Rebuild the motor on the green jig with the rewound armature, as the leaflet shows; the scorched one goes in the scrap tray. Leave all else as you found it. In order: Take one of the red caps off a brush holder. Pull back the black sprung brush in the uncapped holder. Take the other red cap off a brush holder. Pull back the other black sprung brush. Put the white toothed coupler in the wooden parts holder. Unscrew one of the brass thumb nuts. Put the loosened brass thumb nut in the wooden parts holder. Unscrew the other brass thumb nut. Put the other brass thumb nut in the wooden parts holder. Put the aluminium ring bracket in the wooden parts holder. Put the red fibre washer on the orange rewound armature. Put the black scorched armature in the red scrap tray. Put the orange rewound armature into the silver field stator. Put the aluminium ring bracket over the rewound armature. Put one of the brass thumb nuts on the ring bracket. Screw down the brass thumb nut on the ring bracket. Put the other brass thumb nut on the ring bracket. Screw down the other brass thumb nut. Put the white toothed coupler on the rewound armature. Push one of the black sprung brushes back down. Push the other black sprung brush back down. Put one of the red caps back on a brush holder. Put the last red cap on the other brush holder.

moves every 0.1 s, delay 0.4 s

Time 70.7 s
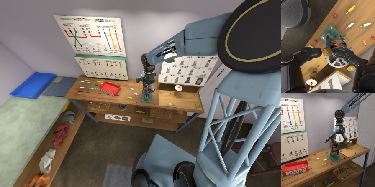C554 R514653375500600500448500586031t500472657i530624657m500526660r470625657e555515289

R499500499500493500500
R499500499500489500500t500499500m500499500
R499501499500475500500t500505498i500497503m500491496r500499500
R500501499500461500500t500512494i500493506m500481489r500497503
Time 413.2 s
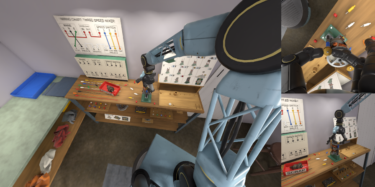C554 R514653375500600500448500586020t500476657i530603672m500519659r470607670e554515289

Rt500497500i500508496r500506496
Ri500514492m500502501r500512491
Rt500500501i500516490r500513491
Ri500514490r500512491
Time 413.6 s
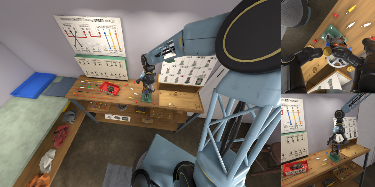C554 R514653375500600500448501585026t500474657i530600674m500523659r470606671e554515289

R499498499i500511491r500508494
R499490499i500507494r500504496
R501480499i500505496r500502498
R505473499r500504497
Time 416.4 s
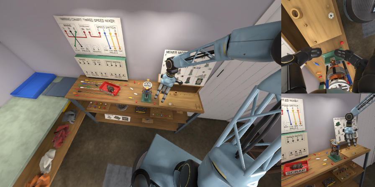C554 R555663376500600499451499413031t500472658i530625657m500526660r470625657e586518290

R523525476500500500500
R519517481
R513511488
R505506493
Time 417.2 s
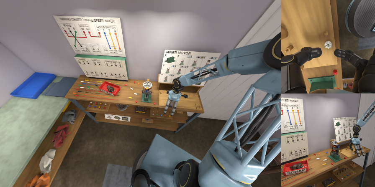C554 R571690363500600500468500405031t500472658i530625657m500526660r470625657e597527298

hold
hold
R500500500
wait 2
R499502499
R500509498
R500517498
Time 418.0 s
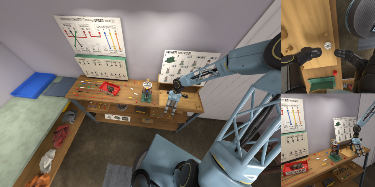C554 R571690363500600500468500405031t500472658i530625657m500526660r470625657e597527298

R500518498
R500515498
R499512499
R499510499
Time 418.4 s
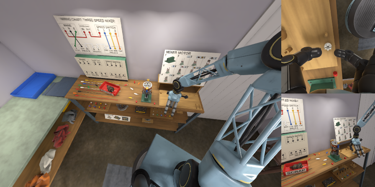C554 R572692363500600500468500405031t500472658i530625657m500526660r470625657e597527299

R500506499
hold
Rm500501500
hold
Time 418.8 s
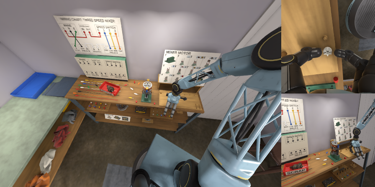C554 R571698362500600500468500405031t500472658i530625657m500526660r470625657e597531304

Rt500501500m500499500
R499501499t500505500m500496500
hold
Rm500496500
Rt500503500m500496500
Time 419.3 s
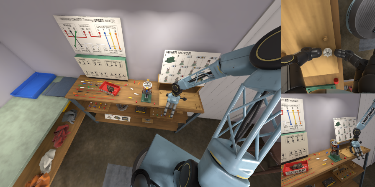C554 R572699362500600500468500405030t500472658i530625657m500526660r470625657e597531305

Rm500496500
R499500499t500503500m500496500
R499497499t500499500i500499501m500499500r500499501
R499493499t500501499i500495504m500496498r500494505
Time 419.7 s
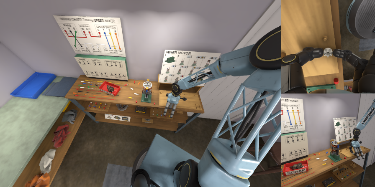C554 R571699362500600500468500405022t500476657i530625657m500521660r470625657e597531305

R500488499t500502498i500493506m500495497r500493506
R499484500t500504498i500493506m500494497r500492506
R493477506i500492506m500495498r500492506
R485469514i500492506r500492506
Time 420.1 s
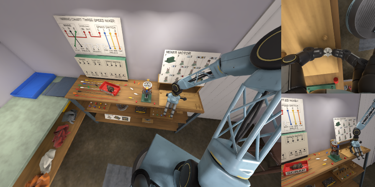C554 R571698362500600500468500405020t500477658i530624657m500519660r470624657e597531304

R476467521i500492506r500492505
R471468525i500492505r500492505
R473464525500503500500i500492505r500492505
R477458520500505500500r500492505
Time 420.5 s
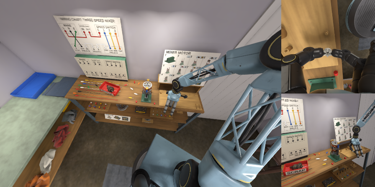C554 R569689364500600500468500405018t500477657i530615665m500518659r470614665e597528300

R483453514500507500500i500494503r500492505
R486450511500508500500
R486450510500509500500i500496502r500496502e488488486
R484452509500510500500i500496502e486490489
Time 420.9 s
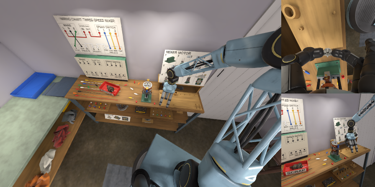C554 R559674374500600500465500406018t500477657i530605671m500518659r470605671e592524297

R474460509500515500500
R464471510500520500500
R454484509500524500500i500497501r500499500
R449494508500526500500
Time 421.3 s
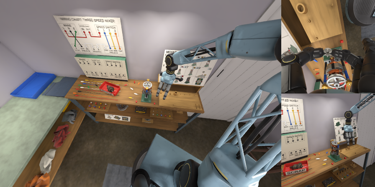C554 R552652379501600500454501411018t500477657i530600674m500518659r470597676e586518290

R447499507500527500500
R450500507500525500500i500499500r500499500
R462502505500519500500
R477505503500513500500
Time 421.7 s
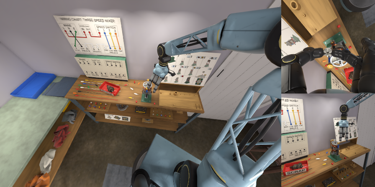C554 R536641383500600500429500430018t500477657i530596676m500518659r470596676e577515288

R489509500
R495511499
R498508499
R499503499501500500500
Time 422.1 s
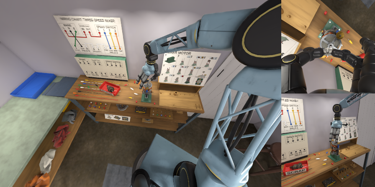C554 R517641386501600500410500456018t500477657i530594676m500518659r470595676e567518294

hold
hold
R500501499
hold
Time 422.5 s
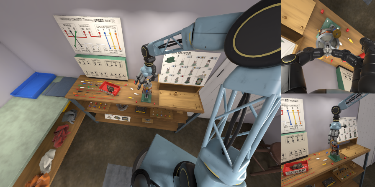C554 R515645386501600499409500459018t500477657i530594676m500518659r470595676e565519297

hold
hold
hold
R500501499
R500503499
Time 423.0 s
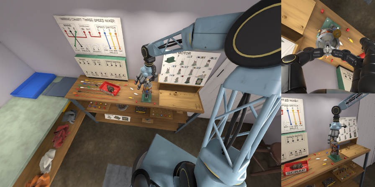C554 R515645386501600500409501459018t500477657i530594676m500518659r470595676e565519297

R500504499
R500503499
R499502498
R499502498
hold
R500502499
